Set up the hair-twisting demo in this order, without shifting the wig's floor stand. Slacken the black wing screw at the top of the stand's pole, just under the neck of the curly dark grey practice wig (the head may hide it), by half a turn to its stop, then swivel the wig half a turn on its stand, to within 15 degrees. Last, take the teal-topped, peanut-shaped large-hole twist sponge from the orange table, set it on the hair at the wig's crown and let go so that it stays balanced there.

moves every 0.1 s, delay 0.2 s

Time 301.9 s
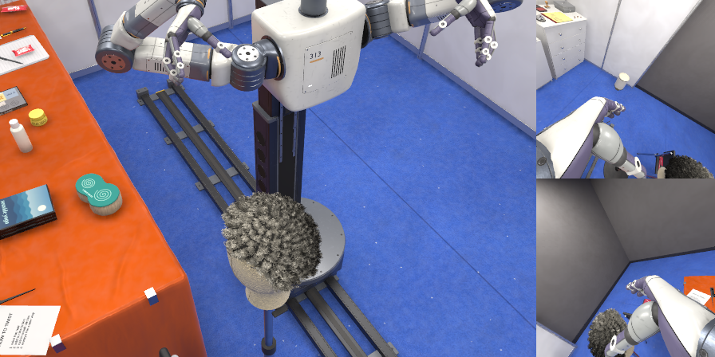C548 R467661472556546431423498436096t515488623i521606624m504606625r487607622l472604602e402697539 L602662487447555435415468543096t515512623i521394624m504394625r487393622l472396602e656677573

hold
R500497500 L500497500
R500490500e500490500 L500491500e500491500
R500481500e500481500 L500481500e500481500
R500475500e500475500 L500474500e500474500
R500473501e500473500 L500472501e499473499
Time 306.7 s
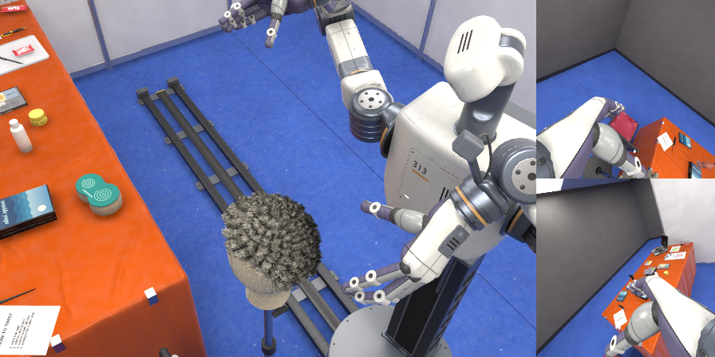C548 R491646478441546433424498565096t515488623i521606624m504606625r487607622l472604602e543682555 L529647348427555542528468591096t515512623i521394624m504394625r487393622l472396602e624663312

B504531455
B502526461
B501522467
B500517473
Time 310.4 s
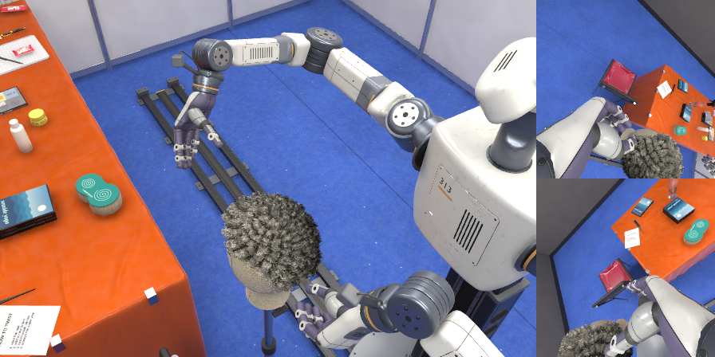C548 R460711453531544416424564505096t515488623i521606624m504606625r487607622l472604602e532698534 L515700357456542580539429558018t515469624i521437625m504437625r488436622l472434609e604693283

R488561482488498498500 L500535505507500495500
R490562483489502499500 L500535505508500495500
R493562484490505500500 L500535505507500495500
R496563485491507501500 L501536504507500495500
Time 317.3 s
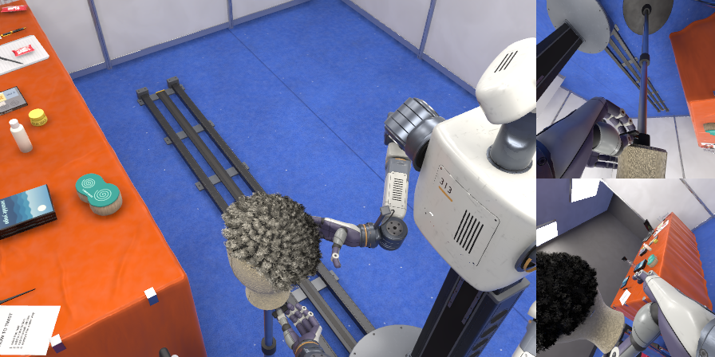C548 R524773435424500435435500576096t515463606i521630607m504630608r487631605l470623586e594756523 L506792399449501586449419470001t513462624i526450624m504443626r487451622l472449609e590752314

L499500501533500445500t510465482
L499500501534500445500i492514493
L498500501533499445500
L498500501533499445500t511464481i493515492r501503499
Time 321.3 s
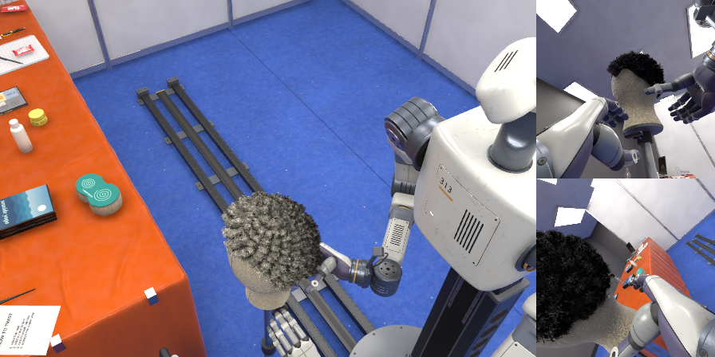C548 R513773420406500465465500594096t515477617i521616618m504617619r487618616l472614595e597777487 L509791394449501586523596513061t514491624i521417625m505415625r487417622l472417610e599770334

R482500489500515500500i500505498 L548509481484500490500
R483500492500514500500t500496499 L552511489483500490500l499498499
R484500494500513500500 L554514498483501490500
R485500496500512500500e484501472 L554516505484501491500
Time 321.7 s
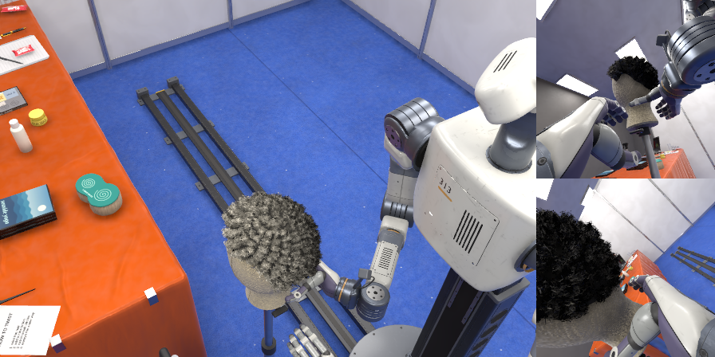C548 R506773415401500485485500599096t515478617i521616618m504616619r487618616l472614595e588782470 L523794384450520584533594498063t515492624i521415625m504414626r487414622l473412609e615766316

R488500497500510500500e482500479 L553518510486500491500
R491500498500508500500e482500486 L553519513487500492500l500498499
R495500499500506500500e487500491 L551518515488500493500
Re492500495 L547517516489501494500
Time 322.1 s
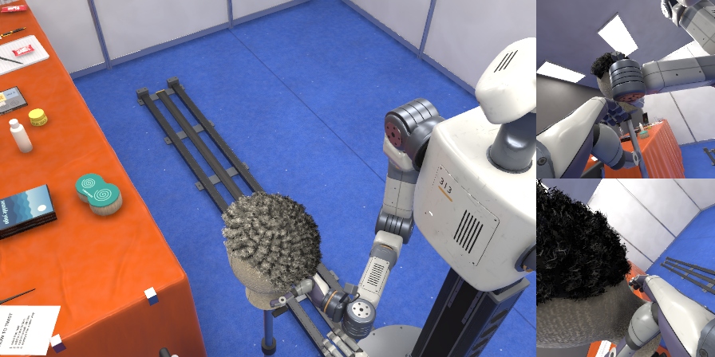C548 R500773413400500501501500600096t515477618i521616618m504616619r487618616l472614595e583782459 L544801384454543577545587478063t515492624i521415625m504414626r487414622l473413610e633759305

L541516516490501494500l499498499
L533513514492500495500l499496499
L524509510495500497500l499496499
L512504505
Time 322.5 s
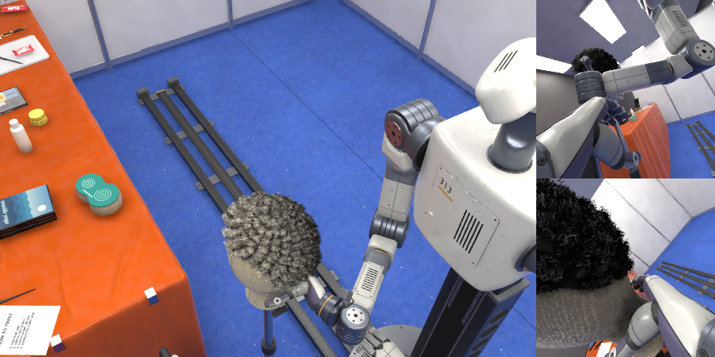C548 R499773413400500506506500600096t515477618i521616618m504616619r487618616l472614595e579782457 L562808390458558570552578465063t515492624i521415625m504414626r487414622l473415610e645756303

Ll499498499
L500501500500500499500
hold
L500500500
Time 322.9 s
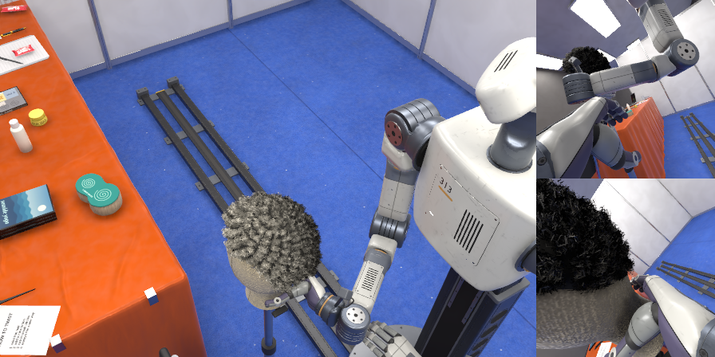C548 R499773413400500506506500600096t515477618i521616618m504616619r487618616l472614595e579782457 L569811392460563567554575462063t515492624i521415625m504414626r487414622l472411609e649756304

Rt500503501i500496502m500497502r500495503l500496503 Ll500497499
Rt500513506i500488507m500489506r500486506l500489508 Ll500497499
Rt500512506m500489506r500486505
Ri500487505m500489504r500488503l501491506
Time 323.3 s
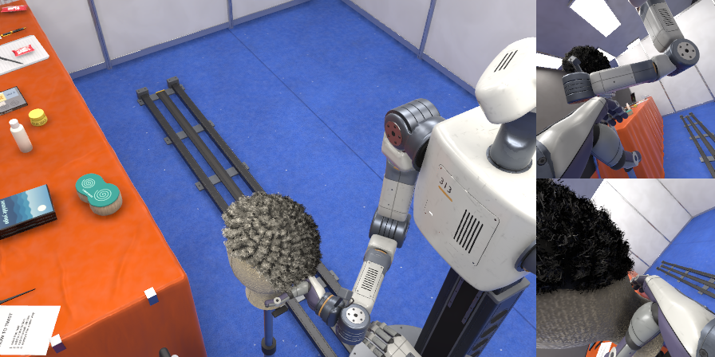C548 R499773413400500506506500600096t515479618i521614619m504615620r487615617l472612597e579782457 L569811392460563567554575462063t515492624i521415625m504414626r487414622l473414610e649756304

Rt500510502i500487502m500489501r500488501l501491505
Rt500499500i500498501m500488500r500487500l501491504
Ri500503499m500488500r500488500l500501500
Rm500488500r500502500
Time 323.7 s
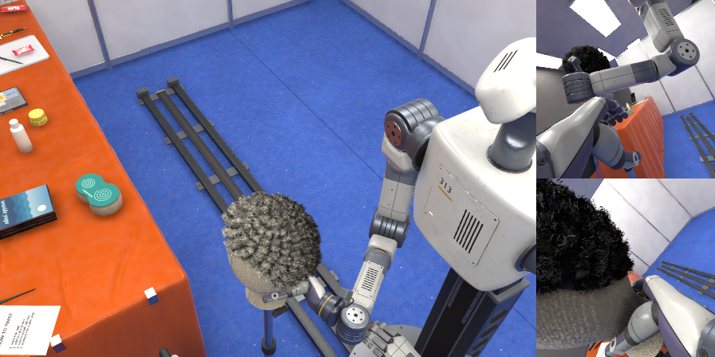C548 R499773413400500506506500600094t515489623i521599626m504599625r488598622l472600605e580782457 L568811392460563567554575462063t515492624i521415625m504414626r487414622l473413610e649756304

Rt500513503i500493501m500500501r500499500l499507496
Rt501530505i500484503m500497500r500497501l500504498
Rt501542503i500479502m500492499r500495501
R500500499500495499500i500479502m500490499r500494501
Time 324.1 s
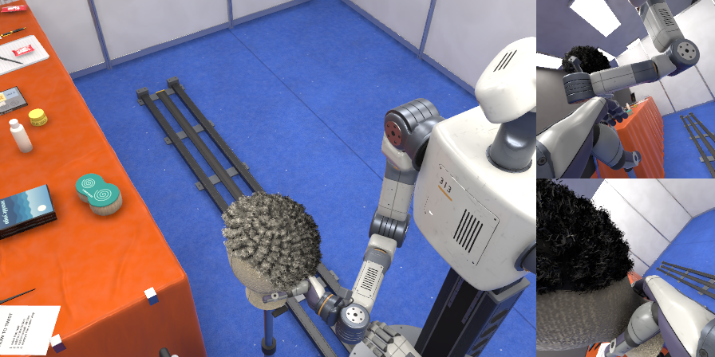C548 R499773414400500506506500600094t515489623i520601626m504595626r488597621l472603603e579782457 L568811392460563567554575462063t515492624i521415625m504414626r487414622l473413610e649756304

R500500500500490499500t501541503i500478500m500486499l500499501
R500500502500484500500i500481500
R500500504500480500500m500484499r500492501
R500500505500477500500
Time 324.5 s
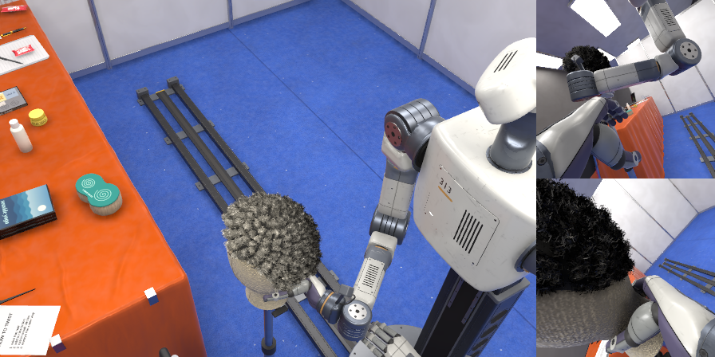C548 R499773413400501499499500600088t516492624i520596626m504596625r488598621l472604603e580782459 L568811392460563567554575462063t515492624i521415625m504414626r487414622l473413610e649756304

R500500505499476500500e495494552
R499500505499476500500e491491554
R499500505499476500500
R499500505499476500500t500538502i501482501
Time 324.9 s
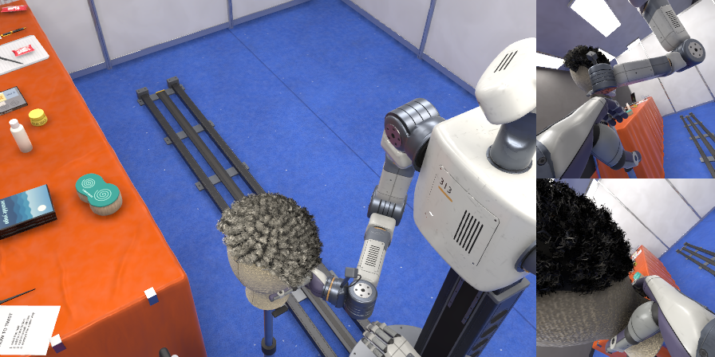C548 R499773413404501473473500596088t516493624i520596625m504596625r488599621l472603603e580782475 L568811392460563567554575462063t515492624i521415625m504414626r487414622l473413610e649756304

R499500505499475501500
R499500505499475501500
R498500505499475500500
R498500505499476500500
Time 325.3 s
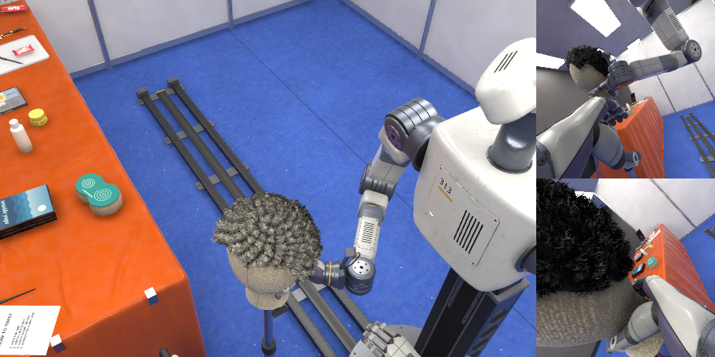C548 R498773413415501447447500585088t516493624i520596625m504596625r488598621l472603603e576777492 L568811392460563567554575462063t515492624i521415625m504414626r487414622l473413610e649756304

R498500505499476500500
R498500505499476500500e470464545
R498500505499475500500
R497500505499475500500t499538502r500491501
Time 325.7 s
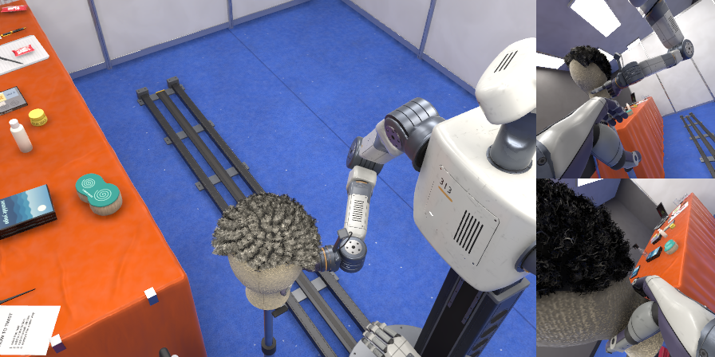C548 R498773414434500425425500566088t516493624i520596625m504596625r488598621l472603603e569768509 L568811392460563567554575462063t515492624i521415625m504414626r487414622l473413610e649756304

R497500505499475500500
R497500505500476499500
R497500504500476500500
R497500504499476500500
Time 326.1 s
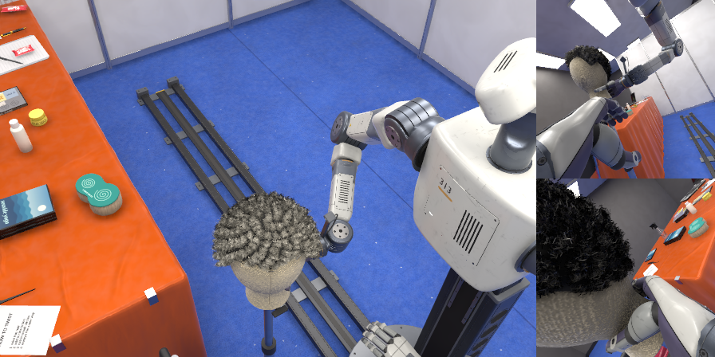C548 R498773414458500409409500542088t516493624i520596625m504596625r488598621l472603603e559755521 L568811392460563567554575462063t515492624i521415625m504414626r487414622l473413610e649756304

R497500504499475500500
R497499504499475499500
R496499504500475500500
R496500503500476500500t499537502
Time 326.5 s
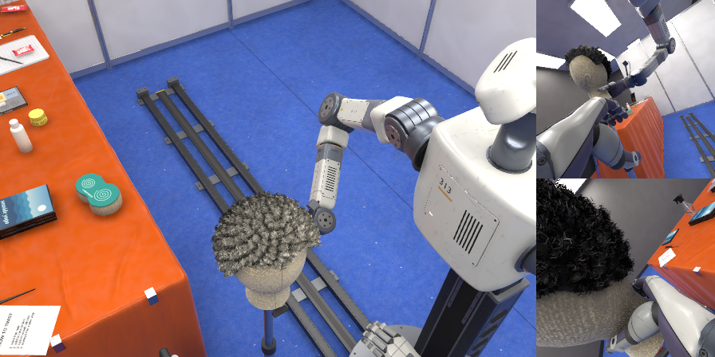C548 R498773413486500401401500514088t515493624i520596625m504596625r488599621l472603603e550744528 L568811392460563567554575462063t515492624i521415625m504414626r487414622l473413610e649756304

R496500503500476500500
R496500503500476499500
R496500503500475500500
R496500503499475500500
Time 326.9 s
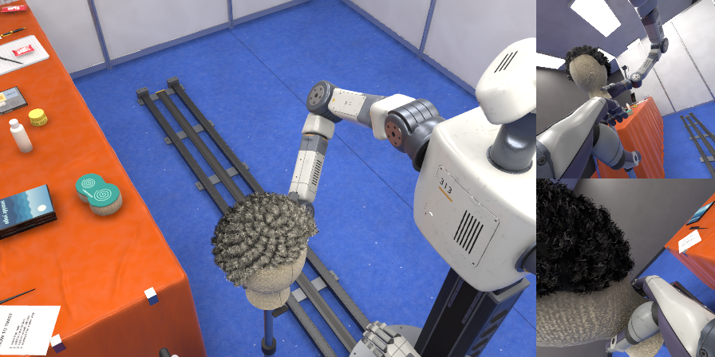C548 R497773413514500401401500486088t515493624i520596625m504596625r488599621l472603603e541735529 L568811392460563567554575462063t515492624i521415625m504414626r487414622l473413610e649756304

R496500503499475500500
R496500503500476499500
R496500502500475499500t498536502
R496500502500475500500
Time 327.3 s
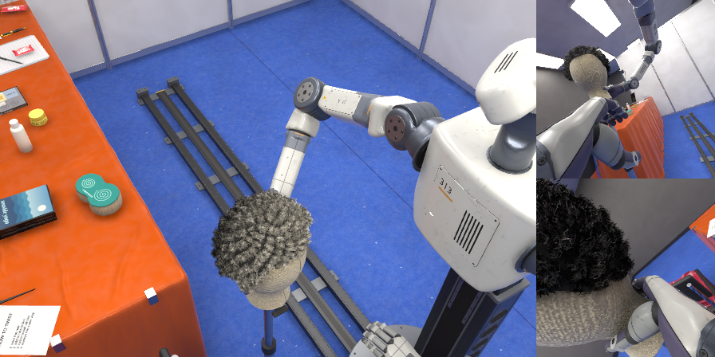C548 R497773413541500409409500459088t515493624i520596625m504596625r488599621l472603603e532730526 L568811392460563567554575462063t515492624i521415625m504414626r487414622l473413610e649756304

R496500502500475500500
R496500502500475500500
R496500502500475499500
R496500501500475500500
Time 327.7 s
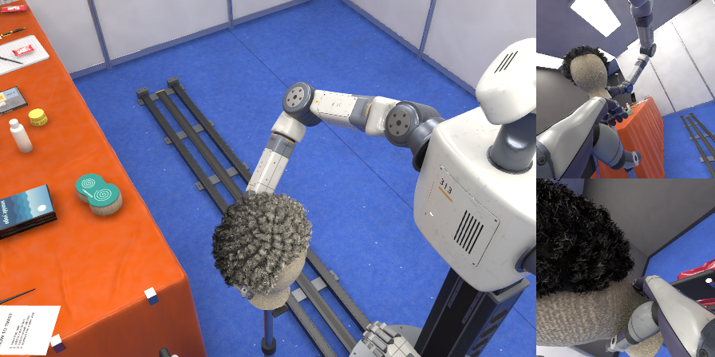C548 R497773413565500424424500435088t515493624i520596625m504596625r488599621l472603603e525729520 L568811392460563567554575462063t515492624i521415625m504414626r487414622l473413610e649756304

R496500501500475500500
R496500501500475500500
R496500501500475499500
R496500500500475499500
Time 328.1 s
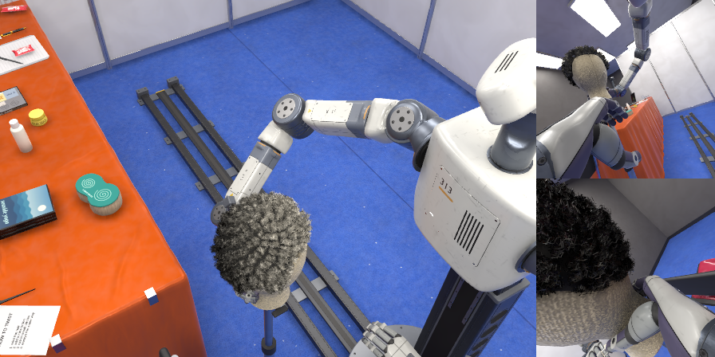C548 R497773413584500446446500416088t515494625i520597625m504597625r488599621l472603603e517731510 L569811392460563567554575462063t515492624i521415625m504414626r487414622l473413610e649756304

R496500500500475499500t498534502i502480502m500482500r499490502
R496500500500475500500
R497500500500475500500
R497500500500478500500
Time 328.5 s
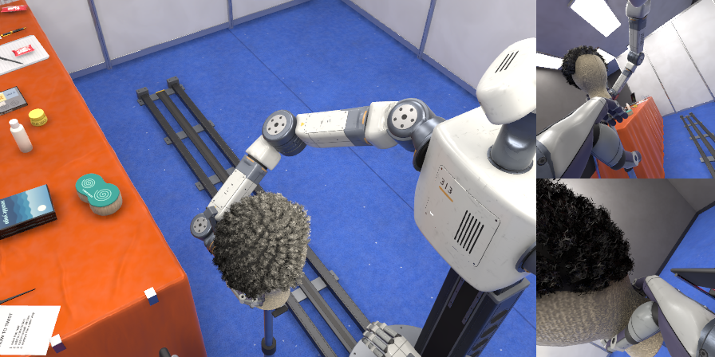C548 R497773413596500472472500404088t515494625i520597625m504597625r488600621l472603603e510734497 L569811392460563567554575462063t515492624i521415625m504414626r487414622l473413610e649756304

R497500501500482499500
R497500502500488499500
hold
hold
